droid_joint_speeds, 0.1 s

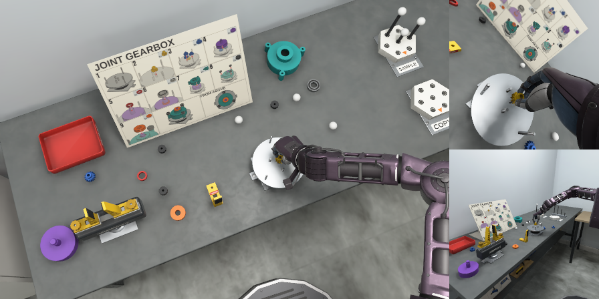R joints 96 34 -117 97 55 -45 68, 571 -78 99, 0 0 -100, 96 26 0, 8, tips 13 30 105, 20 52 105, 5 49 105, -9 36 47, -18 36 43. Torso joints 676. Base. Camera 281 173 1207, 31 -9 -95, -29 -96 0

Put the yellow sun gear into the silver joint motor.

[-0.03, 0.02, 0.00, 0.01, -0.04, 0.01, 0.01, 1.00, 0.000, 0.000, 0.000, 0.000, 0.000, 0.000, 0.000, 0.000, 0.000, 0.000, 0.000, 0.000, 0.000, 0.000, 0.000, 0.000, 0.000, 0.000, 0.00]
